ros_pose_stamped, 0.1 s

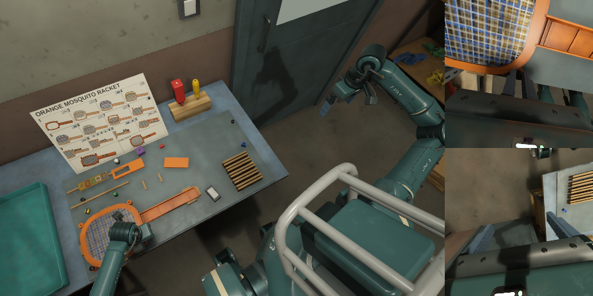R 382 -398 325, 0 0 -100, 0 100 0, 110. L 347 394 46, 0 0 -100, 0 -100 0, 14. Base. Camera 137 214 989, 38 -25 -89, -48 -87 3
right_pose: {position: {x: 0.3815, y: -0.3985, z: 0.3247}, orientation: {x: 0.000, y: 1.000, z: 0.000, w: 0.000}}
right_gripper: {position: 0.1100}
left_pose: {position: {x: 0.3472, y: 0.3937, z: 0.0455}, orientation: {x: 1.000, y: -0.002, z: 0.000, w: 0.002}}
left_gripper: {position: 0.0137}
base: {forward: 0.0000, left: 0.0000, turn_left: 0.000}

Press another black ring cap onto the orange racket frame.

right_pose: {position: {x: 0.3814, y: -0.3984, z: 0.3252}, orientation: {x: 0.000, y: 1.000, z: 0.000, w: 0.000}}
left_pose: {position: {x: 0.3473, y: 0.3937, z: 0.0485}, orientation: {x: 1.000, y: -0.002, z: -0.001, w: 0.003}}
left_gripper: {position: 0.0000}
base: {forward: 0.0000, left: -0.0002, turn_left: 0.000}
